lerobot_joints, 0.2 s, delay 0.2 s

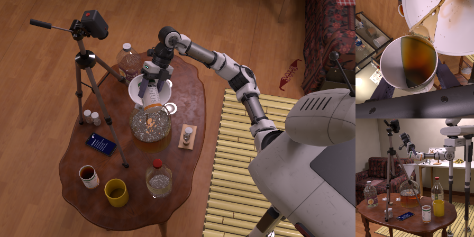R joints 31 87 -50 88 -63 100 72, 714 182 465, -19 63 -75, -14 -78 -61, 64. Torso joints 671. Base. Camera 45 622 1639, 38 -33 -86, -65 -76 0
{"j1.pos": 31.1, "j2.pos": 87.3, "j3.pos": -50.3, "j4.pos": 87.7, "j5.pos": -63.0, "j6.pos": 100.0, "j7.pos": 72.3, "grip.pos": 58, "t1.pos": 671.5, "forward.pos": 0.0, "left.pos": 0.0, "turn_left.pos": 0.0}

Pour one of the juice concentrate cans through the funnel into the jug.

{"j1.pos": 30.8, "j2.pos": 86.5, "j3.pos": -50.1, "j4.pos": 86.5, "j5.pos": -61.4, "j6.pos": 100.2, "j7.pos": 72.8, "grip.pos": 49, "t1.pos": 671.6, "forward.pos": 0.0, "left.pos": 0.0, "turn_left.pos": 0.0}
